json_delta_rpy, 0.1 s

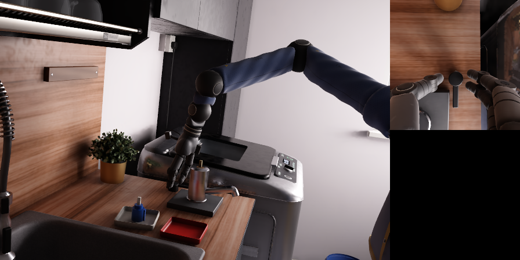R 785 -342 42, 25 -4 -97, -4 -100 3, 51, tips 0 -38 177, 15 36 178, -15 36 178. Camera 400 975 490, 24 -95 -19, -96 -26 11

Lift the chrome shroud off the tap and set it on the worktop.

{"arm": {"position": {"x": -5.1, "y": 3.5, "z": 22.6}, "rotation": {"roll": 0.0, "pitch": -0.7, "yaw": 0.0}, "grip": 0.44}}
